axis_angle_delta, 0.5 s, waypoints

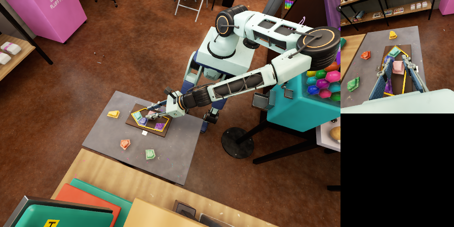R 479 -190 60, 27 -73 -63, -94 -34 0, 34. Base. Camera 757 26 745, -41 -17 -90, -42 91 2

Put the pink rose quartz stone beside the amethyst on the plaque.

position: 0.0 0.1 -1.3; rotation: -0.05 0.01 -1.00 0.4; gripper: 2.8
base: 0.0 0.0 0.0
